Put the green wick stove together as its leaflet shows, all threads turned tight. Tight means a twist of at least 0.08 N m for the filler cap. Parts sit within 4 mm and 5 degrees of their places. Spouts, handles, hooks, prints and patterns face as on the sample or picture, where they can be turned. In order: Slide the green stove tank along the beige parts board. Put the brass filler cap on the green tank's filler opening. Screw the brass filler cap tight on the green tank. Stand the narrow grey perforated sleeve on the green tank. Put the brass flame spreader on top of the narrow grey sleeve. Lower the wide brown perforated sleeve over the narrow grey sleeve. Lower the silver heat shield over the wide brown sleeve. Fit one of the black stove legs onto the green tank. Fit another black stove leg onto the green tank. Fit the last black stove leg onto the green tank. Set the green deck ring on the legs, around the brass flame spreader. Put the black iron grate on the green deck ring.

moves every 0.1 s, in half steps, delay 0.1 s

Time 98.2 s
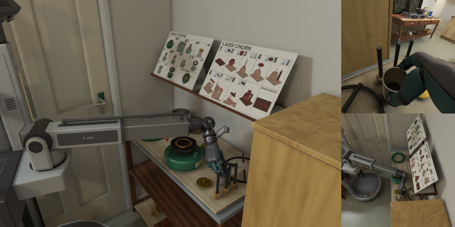C526 R557693489545588483466499406060t515508622i524583623m506583623r492530575l483531566e517648520

Rr500499496l501499496
Rr500499496l501499496
Rr500499496l501500496
hold
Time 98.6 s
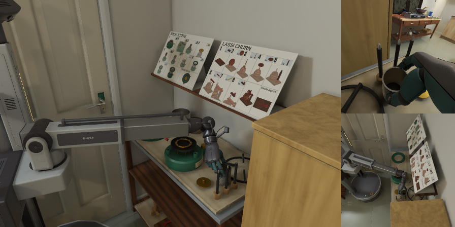C526 R557692489545588483466499406060t515508623i524584623m506583623r492529571l484530561e517648519

Rr500499496
Rt500520497r500500496l500500498
R502502500
hold
Rr500500497
hold
R500496500
R500488500
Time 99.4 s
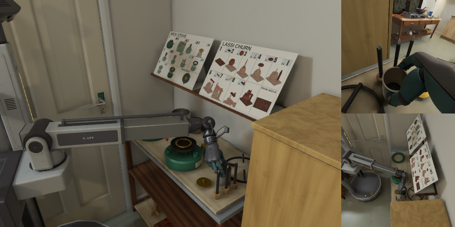C526 R557693489545588483466499406060t515508623i524584623m506583623r492528565l484530556e517648519

R502484500
R502484500
R500488500
hold
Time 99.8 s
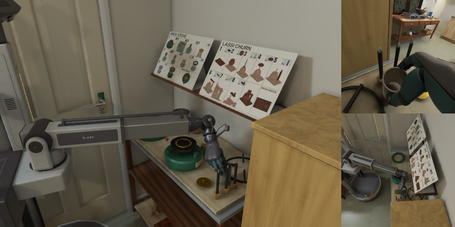C526 R558690489545588483466499406060t514508623i524583623m506583623r492528565l484530556e517645520

R500498500
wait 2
Rt503520497r500501498
R500498498e500500500
hold
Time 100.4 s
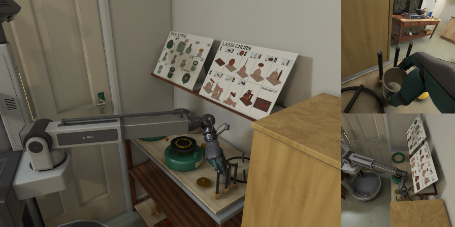C526 R557689489545588483466499406060t514508623i524583623m506583623r492528565l484530556e517645520

Re502500498
Re500502502
Re502504500
Re500502500
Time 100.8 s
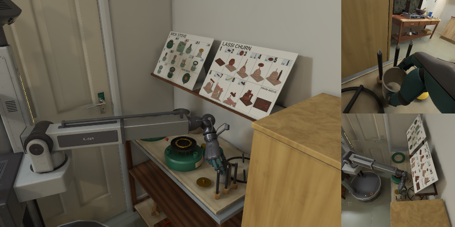C526 R557689489545588483466499406060t516508623i524583623m506582623r492529565l484530556e517645520

R500498500e500502500
Re500504500
Re502504500
Re502504500
